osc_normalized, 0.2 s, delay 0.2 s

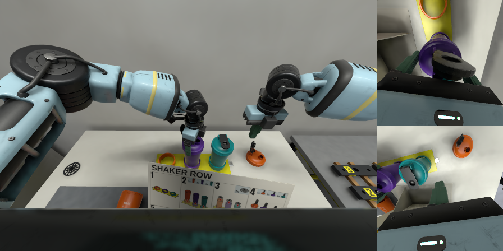R 407 -241 259, 0 1 -100, 1 -100 -1, 0. L 429 -20 175, 1 0 -100, 92 -38 1, 95. Base. Camera 99 0 616, 71 0 -71, 0 -100 0

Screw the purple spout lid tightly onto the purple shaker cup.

[0.000, 0.000, 0.000, 0.000, 0.000, 0.000, 1.00, 0.001, 0.002, -0.049, -0.003, -0.001, 0.019, -0.41, 0.000, 0.000, 0.000]
